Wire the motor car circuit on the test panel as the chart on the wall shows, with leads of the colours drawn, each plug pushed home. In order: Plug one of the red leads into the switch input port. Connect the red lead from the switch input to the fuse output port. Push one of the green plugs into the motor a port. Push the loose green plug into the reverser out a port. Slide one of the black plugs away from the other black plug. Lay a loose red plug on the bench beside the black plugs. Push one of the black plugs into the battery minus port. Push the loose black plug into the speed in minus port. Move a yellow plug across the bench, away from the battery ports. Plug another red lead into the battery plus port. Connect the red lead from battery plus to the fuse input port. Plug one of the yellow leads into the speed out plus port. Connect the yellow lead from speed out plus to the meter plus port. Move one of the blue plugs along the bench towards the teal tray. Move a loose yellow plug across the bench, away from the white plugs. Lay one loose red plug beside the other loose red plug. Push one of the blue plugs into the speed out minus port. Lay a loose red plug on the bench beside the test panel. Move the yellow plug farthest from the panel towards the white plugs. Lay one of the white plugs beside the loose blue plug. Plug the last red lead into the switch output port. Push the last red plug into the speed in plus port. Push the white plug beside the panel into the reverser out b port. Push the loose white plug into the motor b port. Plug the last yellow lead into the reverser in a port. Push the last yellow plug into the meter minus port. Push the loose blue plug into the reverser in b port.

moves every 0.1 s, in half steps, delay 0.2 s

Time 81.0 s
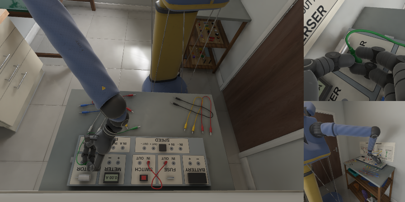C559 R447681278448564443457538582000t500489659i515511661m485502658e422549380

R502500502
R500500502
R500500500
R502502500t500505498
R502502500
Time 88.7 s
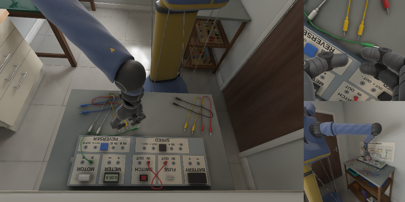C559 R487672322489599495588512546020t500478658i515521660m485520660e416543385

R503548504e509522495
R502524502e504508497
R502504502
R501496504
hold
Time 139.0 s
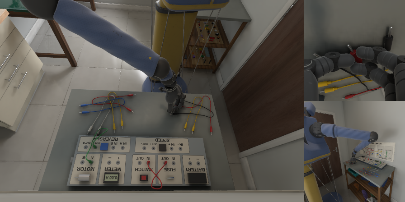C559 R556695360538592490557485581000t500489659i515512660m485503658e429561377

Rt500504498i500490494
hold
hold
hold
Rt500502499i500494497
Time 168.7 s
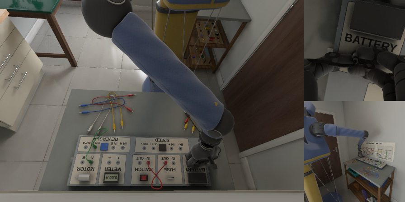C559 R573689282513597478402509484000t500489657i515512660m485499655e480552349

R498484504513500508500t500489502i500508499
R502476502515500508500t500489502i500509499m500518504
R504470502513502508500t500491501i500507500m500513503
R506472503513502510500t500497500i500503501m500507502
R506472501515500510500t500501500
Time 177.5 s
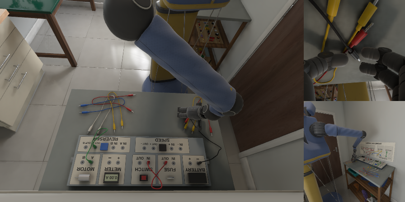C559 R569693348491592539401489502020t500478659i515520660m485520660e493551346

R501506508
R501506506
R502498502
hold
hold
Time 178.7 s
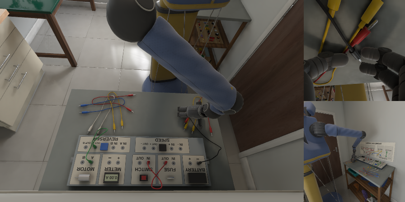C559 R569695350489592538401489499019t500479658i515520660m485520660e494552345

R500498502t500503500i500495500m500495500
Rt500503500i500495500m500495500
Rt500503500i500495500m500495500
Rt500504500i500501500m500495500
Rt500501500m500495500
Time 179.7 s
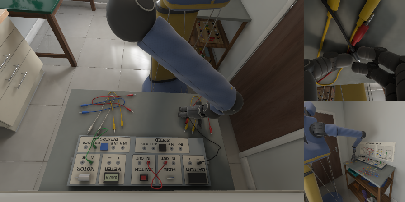C559 R569695350489592538401489499002t500485659i515514660m485505660e494552345

R502498502t500510495i500491496m500495497
R508496497500496502500
R518494488500490500500m500497499
R525496481500488500500t500509495i500489495m500497499
R523498481500488500500
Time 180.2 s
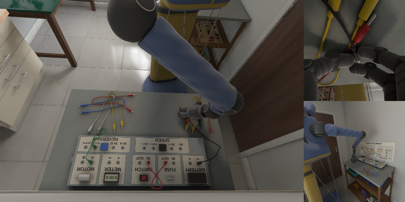C559 R570695350488592538401488498000t500489658i515515661m485502657e496552345

R523496481500488500500
R522496483500486502500
R522496483498486502500
R525498481498488500500
R518498486500492500500
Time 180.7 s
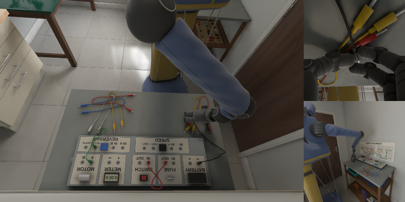C559 R575694345485592537401489487000t500489658i515515662m485501658e507551344

R506498497500496500500
hold
hold
hold
hold
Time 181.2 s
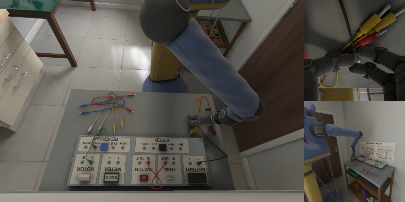C559 R579694341481592536403488479000t500489658i515515662m485501658e513550343

Rt500508495m500497498
Rt500504498i500495498m500498499
R502496502t500499500i500501500m500501500
Rt500498500i500502500m500502500
Rt500497500i500504500m500503500
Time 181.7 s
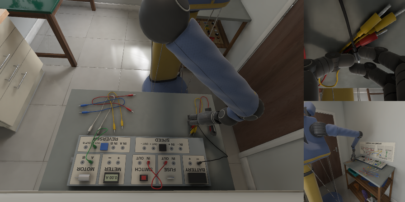C559 R579694341482592536403488479000t500489658i515515662m485501658e513550343

Rt500494500i500506500m500508501
Rt500491500i500507499m500516501
Ri500503499m500514502
Ri500500499m500510501
hold
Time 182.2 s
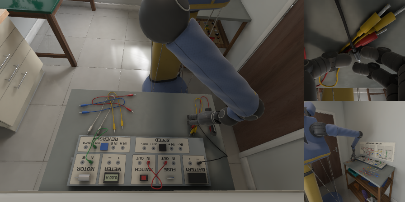C559 R579694341482592536403488480011t500482659i515521662m485510658e513550343

hold
R500500502498512502500
R500502502495526505500
R498502500495534505500
R500500500495536505500
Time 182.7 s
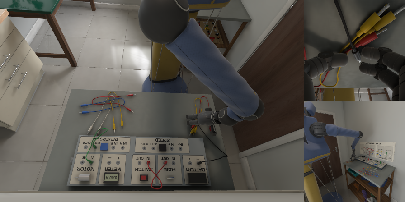C559 R579694341482592536402488483020t500478659i515521661m485520660e512550344

R500500502496526503500
hold
R502498500500502500500
hold
hold
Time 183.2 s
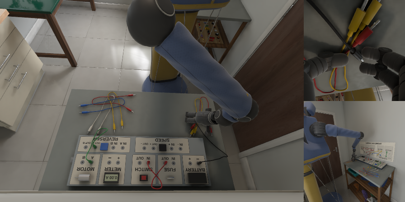C559 R579695341488592536402484508020t500478658i515521661m485520660e506553344

R500498502
hold
Rt500499501
hold
hold
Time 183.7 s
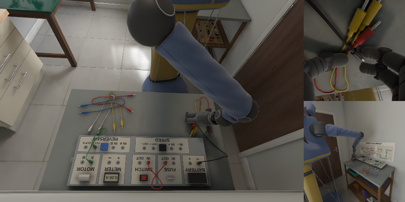C559 R579695341488592536402484508020t500478658i515521661m485520660e506554344

hold
hold
R499498504500494500500
R495498505500484500500
R495500505500484500500
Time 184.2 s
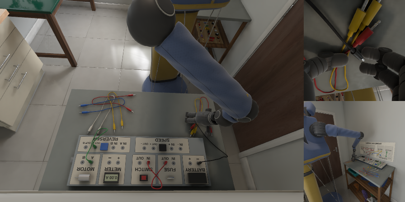C559 R579695341488592536402484508020t500478659i515521661m485520660e506554344

R499504506500492502500
R499508508
R500496502500500500500
hold
Rt500499501
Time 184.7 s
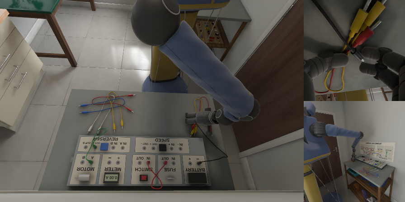C559 R578696341485592535401484499020t500479658i515521661m485520660e508553344

hold
hold
hold
hold
hold
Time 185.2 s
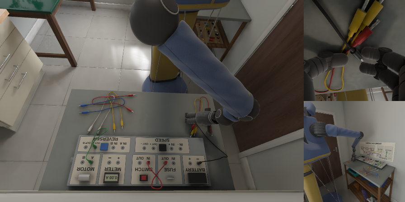C559 R578695341485592535401484499021t500478659i515521661m485520660e508552344

hold
Rt500505500i500494500m500496501
hold
Ri500494499m500495500
Rt500504500i500494500m500495500
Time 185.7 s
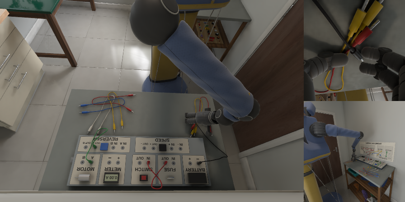C559 R578695341485592535401484499019t500479659i515520661m485520660e508552344

Ri500494500m500495500
Rt500504500i500498500m500495500
Rt500504499i500501499m500495499
Rt500499499m500495500
Rm500495500
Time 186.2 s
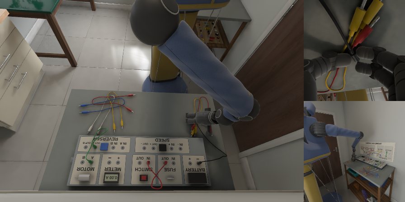C559 R578695341485592535401484499006t500484659i515512661m485513660e508552344

Rm500495500
Rt500501500m500498500
Rt500504499i500497499m500499499
Rt500503500i500498500m500498500
hold
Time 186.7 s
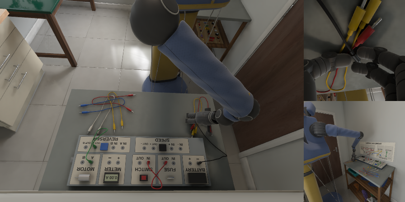C559 R578695341485592535401484499003t500484658i515514660m485505660e508552344

R502496502t500503499i500497499m500497499
R502488502t500507496i500494497m500495497
R502478500t500510495i500492496m500493496
R504470499
R506464497t500506497i500493497m500497499
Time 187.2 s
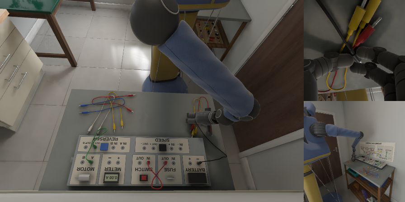C559 R578694341485592535401484499000t500488658i515513660m485502659e508552344

R504458497t500502499i500496498m500499500
R504462499
Rt500503498
R502494502i500495498
hold
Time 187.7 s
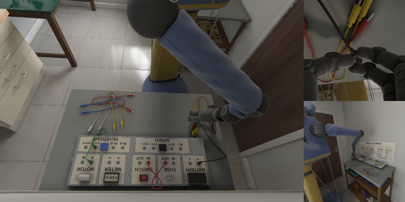C559 R579686340485593535401484499000t500489658i515512660m485501659e506546343

hold
R498466498498498498500
R495432493493496491500
R489412489485492478500t500504498m500498499
R482408482480488467500
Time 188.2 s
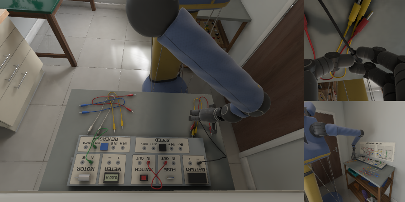C559 R579682339485593535401485498000t500489658i515512660m485501659e505544343

R472418466475486462500t500505497i500494497m500497498e361432528
R468436451471484460500t500507497i500493497m500496498e358446540
R464456439469482460500t500507495i500493496m500496497
R456476432465482459500t500508495i500492496m500495497
R451488425461484459500t500508495
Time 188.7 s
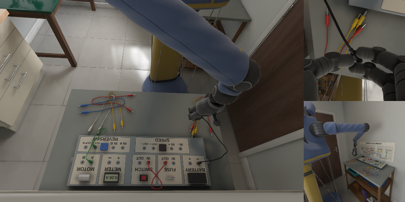C559 R573661331510598514402512486000t500489658i515512660m485501659e472527349

R449496425459484458500i500491496m500495497
R449500425456484462500
R450504421454486464500
R450512419454488466500
R446522416453490470500e439550555
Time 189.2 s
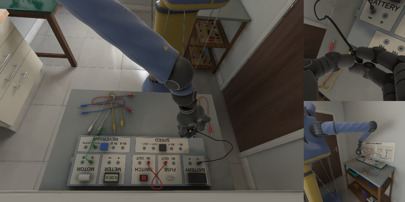C559 R561658309545588485415536461000t500489658i515512660m485500658e436533368

R454540434463494477500e470544530
R469560456476496485500
R481566473485498490500
R491560489
R498536500
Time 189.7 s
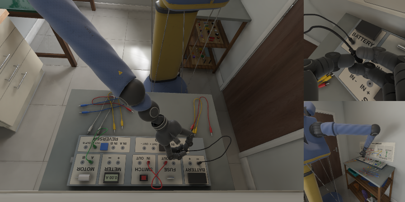C559 R550666290565567464428538442000t500489658i515512660m485500658e424545378

R501514504i500492496m500496498
Rt500506497i500494497m500497499
Rt500503498i500495498m500499500
hold
hold
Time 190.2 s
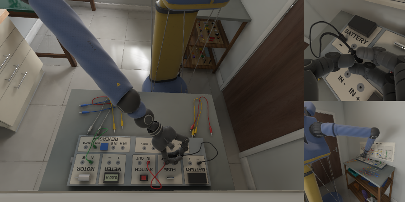C559 R549674288566565462429538441000t500489658i515512660m485500659e425551378

R515502522t500504498
R529506540
R532508547
R529510542
R520516529
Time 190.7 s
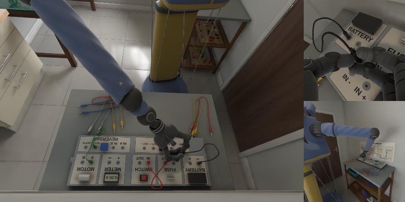C559 R552676292566565462429538441000t500489658i515512661m485501659e425553378

R512520514
R505514507
hold
hold
hold
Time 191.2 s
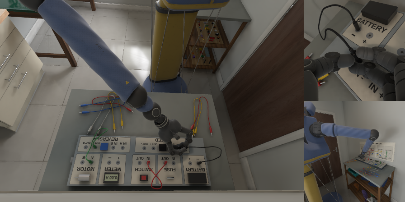C559 R557680298566565462429538441000t500489658i515512661m485501659e427556378

hold
R502496502
hold
hold
hold
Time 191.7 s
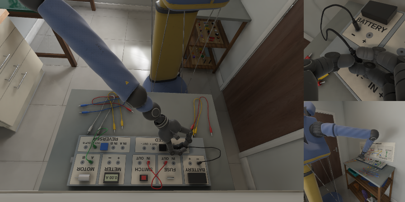C559 R556680298566565462429538441000t500489658i515512661m485501659e427556378

hold
hold
R500496502
R500498502
R498502502e504500497
R500506502
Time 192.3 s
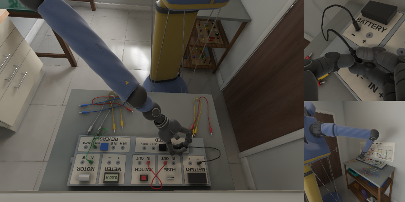C559 R556680298566565462429538441000t500489658i515512661m485501659e426556378

R502504500
R502504502
R504502502
R504502502
R504500502
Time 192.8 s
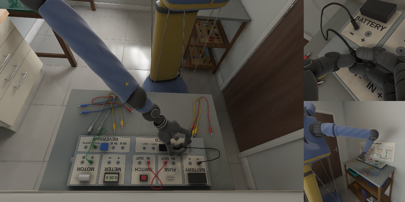C559 R556682298566565462429538441000t500489658i515512661m485501659e427556377

R504502502m500498499
R504502502t500506497i500494497m500497498
Rt500507496
Ri500493496m500496498
R502500502t500508495i500492496
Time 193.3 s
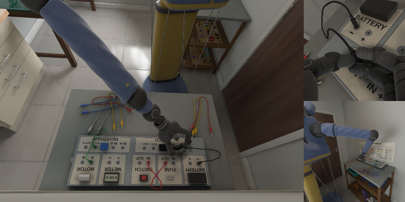C559 R556683298566565462429538441000t500488658i515511661m485500659e428557377

Rt500509494i500491495m500495497
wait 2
R501500504
R499500504503500506500
R498500504506498515500
R495500505508496519500t500508496i500493497m500496498
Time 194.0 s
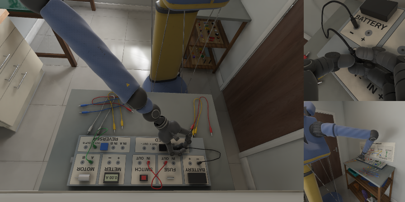C559 R557683298566565462429538441000t500489658i515511660m485500658e428557377

R493500505507496521500t500507496m500497498
R491500505507496521500t500508496
R491502505510496519500t500509495i500492496m500496498
R491502505510498519500t500509494i500492495m500495497
R489502507509498521500
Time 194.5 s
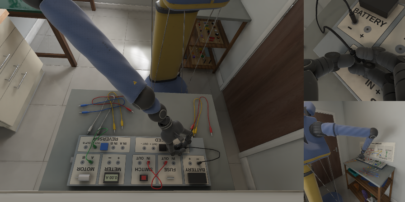C559 R556683298556576468426530440000t500489658i515511661m485500658e432550372

R491500507509496521500i500491495
R493498505507496521500
R495498505504498515500t500509495i500491495m500497498
Rt500508496i500492496
Rt500509495i500491495
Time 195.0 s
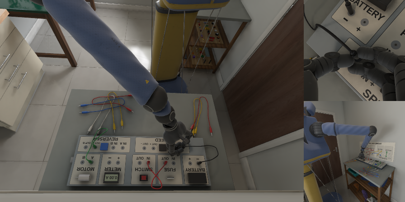C559 R553684299543587476423521440000t500488659i515513661m485499658e440544366

Rt500510494i500490495m500496497
hold
Rt500512493i500489494m500495496
R498500502502502500500t500517489i500484491m500491494
R496502503t500517488m500490493
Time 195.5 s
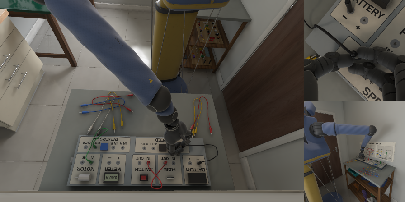C559 R553684299541588476423519440000t500488659i515513661m485499658e441543365

R496506503503500504500i500483490
R498510502505498511500t500517488
R500514502506496515500
R500516502508494519500
R500512502509494521500
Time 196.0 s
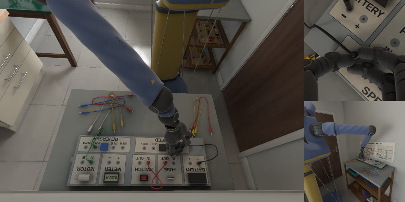C559 R553684299538590478422518440000t500488659i515513661m485498658e443542363

R498516502509494521500
R498516502508496515500
R498518504507498511500
hold
hold
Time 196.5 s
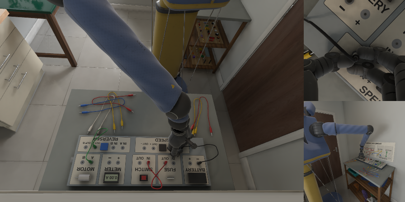C559 R553687299525596486423511437000t500489657i515513660m485497657e455539357

hold
R494510503t500513493i500487494m500493496
R496506503502500502500t500505497i500495498m500497498
R496494503505500509500t500499500i500501500m500501500
R498482504510502517500t500498500i500502500m500502500
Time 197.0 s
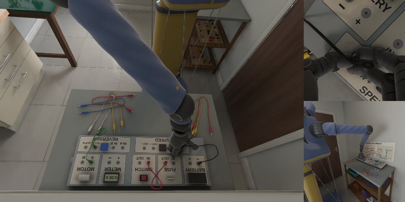C559 R553688299523597488423510436000t500489657i515512659m485497657e458539355

R502474502511502522500t500498500i500503500m500503500
R506466501512502520500t500497500i500503500m500504500
R506468503514502520500t500491501i500509500m500516502
R506472501512500520500t500491501i500506500m500518502
R506482501506500513500t500496500i500503500m500515502
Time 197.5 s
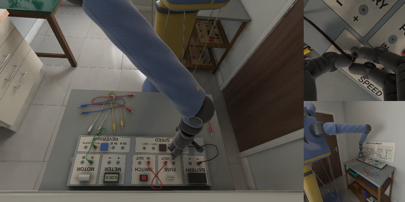C559 R552684299509599495422504438000t500485658i515515660m485500657e468534351

Rm500508501
Rt500501500m500504501
hold
Rt500506500i500496500m500496500
R502496502t500506500i500495500
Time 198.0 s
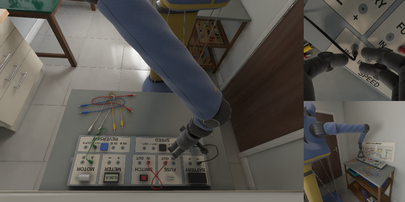C559 R552680300500600500421500438019t500478658i515520660m485519660e477531348

R499496504i500495500m500495500
R499496504t500503500i500495500m500495500
Rt500503500i500495500m500495500
Rt500503500i500495500m500495500
Rt500503500i500495500m500495500
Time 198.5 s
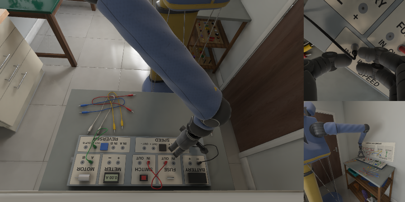C559 R552680300500600500421500438007t500485658i515514660m485513660e476531348

Rt500504500i500495500m500495500
Rt500504500m500497500
Rt500499500i500500499m500495500
Rt500502498i500497498m500499499
Rt500505497i500494497m500497498
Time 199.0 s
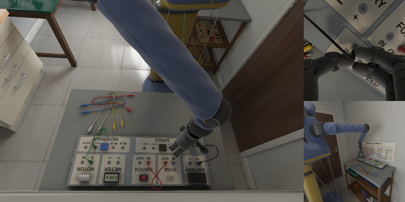C559 R552680300500600500421500438000t500488659i515510661m485506660e476531348

Rt500509495i500491496m500495497
R502500502t500510494i500490495m500494497
R502506502
R502510502
R499514504
R499512504
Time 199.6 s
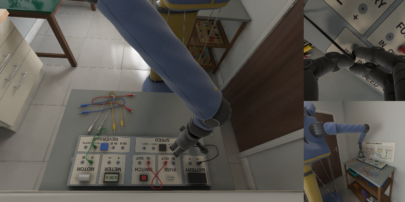C559 R552680300500600500421500438000t500489658i515510661m485502658e477531348

R498512504
R498516504
R499516504
R498518504502500502500
R497518506
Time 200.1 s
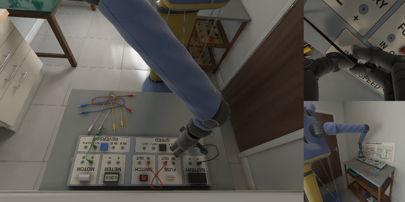C559 R552682299500600500421500438000t500491656i515506657m485502657e477532348

R497518506
hold
hold
hold
R498506504t500504499i500499501m500501500
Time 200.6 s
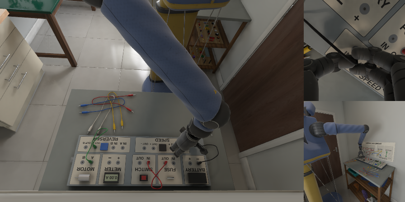C559 R552683300500600501421500438000t500491655i515504656m485502657e478533348

R498502504t500491503i500512504m500514503
R498496504t500479505i500526505m500522504
R497488506t500475506m500526504
R501474504t500479503i500521503m500522502
R504462502t500489501i500513501
R506454499i500507500
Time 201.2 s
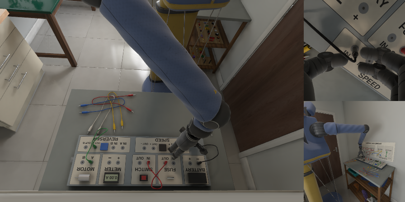C559 R552682300499600501421500438027t500473660i515523661m485522661e477532348

R509448493t500499499
R511442489
R514438488
R514436488
R514436486
